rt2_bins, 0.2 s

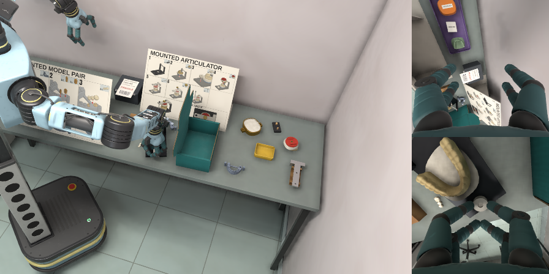R 450 -299 856, -7 -2 -100, 38 -93 -1, 19, tips 19 -18 130, 19 18 131, -19 7 127, -19 -7 128. L 393 189 1169, 29 18 -94, 79 50 35, 82, tips 19 49 131, 19 -49 131, -19 -49 131, -19 50 131. Base. Camera -6 -1205 2193, 40 50 -77, 83 -55 8

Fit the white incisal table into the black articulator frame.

0 128 128 126 128 128 128 244 128 128 128 127 128 128 128 128 128 128 128 128 128 128 128 128 128 128 67 128 128 128 128 128 128 128 128 128 128 128 128 128 128 128
